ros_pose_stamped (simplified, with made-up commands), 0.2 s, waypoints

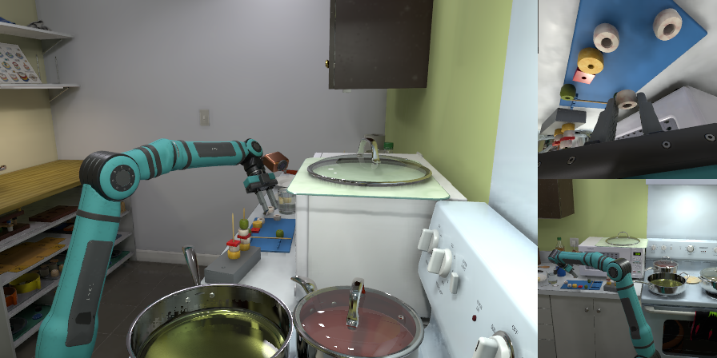R 582 511 82, 36 -50 -79, 81 59 0, 28. Base. Camera 643 -783 491, -5 97 -23, 100 5 -2
pose: {position: {x: 0.5815, y: 0.5113, z: 0.0822}, orientation: {x: 0.427, y: 0.844, z: -0.147, w: 0.290}}
gripper: {position: 0.0281}
base: {forward: 0.0000, left: 0.0000, turn_left: 0.000}

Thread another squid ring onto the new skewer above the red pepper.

pose: {position: {x: 0.5671, y: 0.4564, z: 0.1076}, orientation: {x: 0.374, y: 0.868, z: -0.129, w: 0.299}}
gripper: {position: 0.0266}
base: {forward: 0.0001, left: 0.0002, turn_left: 0.000}
